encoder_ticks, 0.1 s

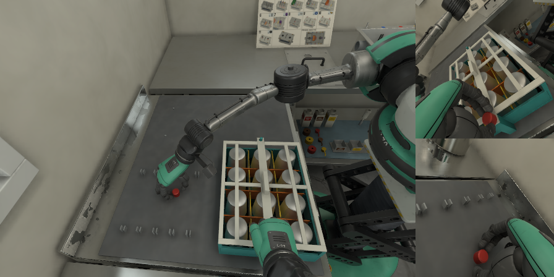R joints 95 -2 -83 42 70 -53 16, 700 88 24, 0 -1 -100, 86 51 0, 31, tips 15 24 124, 24 70 125, 6 69 125, -10 40 66, -22 39 60. L joints 95 80 -75 109 125 -77 -63, 439 259 116, 2 -4 -100, 0 100 -4, 17, tips 15 -31 124, 24 -63 126, 6 -64 126, -10 -40 64, -21 -39 58. Torso joints 176. Base. Camera 533 397 624, 11 -66 -74, -99 -9 -7
3124,2026,1098,2525,2842,1444,2234,31,15,24,124,24,70,125,6,69,125,-10,40,66,-22,39,60,3124,2955,1195,3286,3473,1167,1332,17,15,-31,124,24,-63,126,6,-64,126,-10,-40,64,-21,-39,58,176,0,0,2048

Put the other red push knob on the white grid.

3124,2025,1098,2523,2842,1445,2233,24,15,29,124,24,65,125,6,64,125,-10,40,66,-22,40,59,3125,2955,1197,3285,3473,1165,1333,14,15,-32,124,24,-61,126,6,-63,125,-10,-40,64,-21,-39,57,176,0,0,2048
